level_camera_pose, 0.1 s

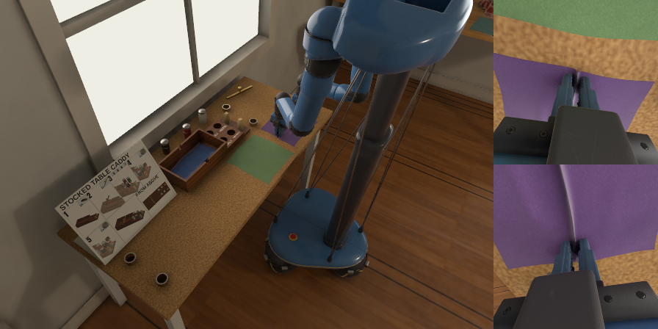R 308 1276 1553, 0 100 1, -80 0 60, 13. L 184 1276 1392, 0 100 0, -79 0 61, 13. Base. Camera 2050, 1 74 67, 100 -1 0
R577819638500600501420500560013 L546819598500600500421500561013 B500500500

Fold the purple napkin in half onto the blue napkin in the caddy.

R577820638500600500420499560007 L546820598500600500421500561007
